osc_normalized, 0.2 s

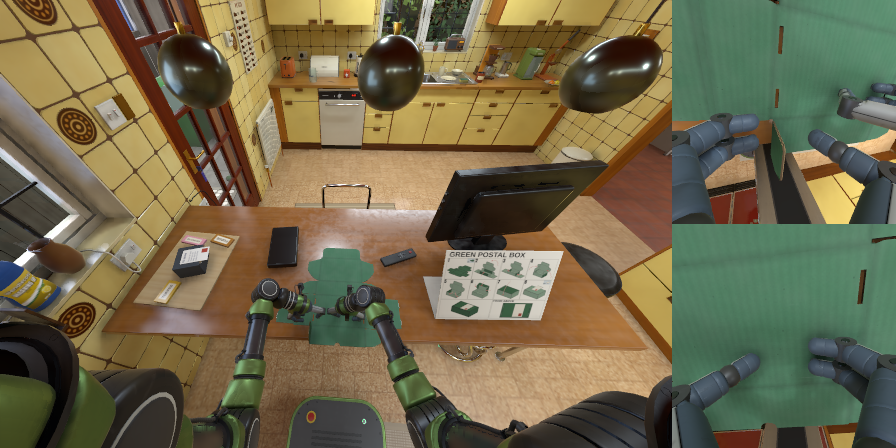R 451 -14 4, 7 1 -100, 1 -100 -1, 45, tips 0 -32 129, 12 31 131, -12 30 130. L 420 121 53, 0 -28 -96, 0 -96 28, 46, tips 0 32 129, 12 -32 131, -12 -31 130. Base. Camera 108 4 927, 68 4 -73, 6 -100 0

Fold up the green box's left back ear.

[0.002, 0.000, -0.001, 0.000, 0.000, 0.000, 0.13, 0.000, 0.000, 0.000, 0.000, 0.000, 0.000, 0.000, 0.007, 0.000, 0.268, 0.074, -0.039, 0.091, 0.012, 0.001, 0.27, 0.000, 0.000, 0.000, 0.000, 0.000, 0.000, 0.000, 0.000, 0.000, 0.000, 0.000, 0.000]
